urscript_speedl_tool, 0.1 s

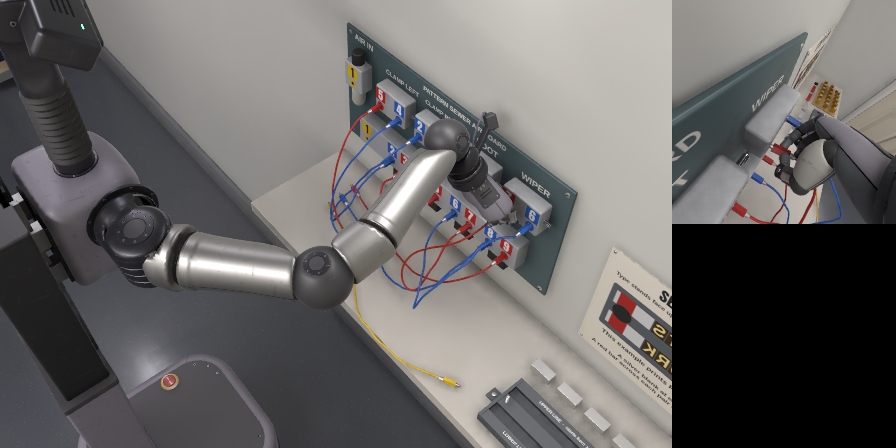R 241 1002 839, 19 89 41, 59 23 -78, 0, tips 9 35 89, 14 52 94, 6 38 52, -9 37 46. Base. Camera 1269, -3 77 63, 100 4 0

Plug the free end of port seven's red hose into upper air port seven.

speedl(in_tool([-0.001, 0.001, 0.009, -0.59, 0.02, -0.23]), a=5)
rq_move(255)
set_thumb([0.000, 0.000, 0.000])
set_index([0.000, 0.000, 0.000])
set_middle([0.000, 0.000, 0.000])
set_ring([0.000, 0.000, 0.000])
set_base([0.000, 0.000, 0.00])
